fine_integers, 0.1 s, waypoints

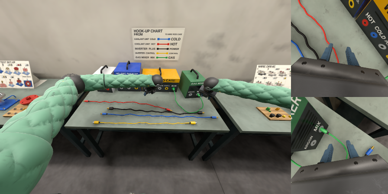R 808 -472 926, 39 -32 -86, -65 -76 -1, 42. L 835 20 922, 38 32 -86, 65 -76 0, 42. Base. Head 3 40. Camera 150 -1 1472, 76 4 -65, 5 -100 0
80844,-47184,92593,26981,-9910,7357,4245,83505,2020,92186,-26963,-9937,-7270,4246,0,0,0,505,7032

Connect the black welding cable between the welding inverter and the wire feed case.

79996,-46624,92214,26416,-10798,7224,4245,82574,5123,91891,-26457,-10779,-7112,4246,1,6,-1,502,7032
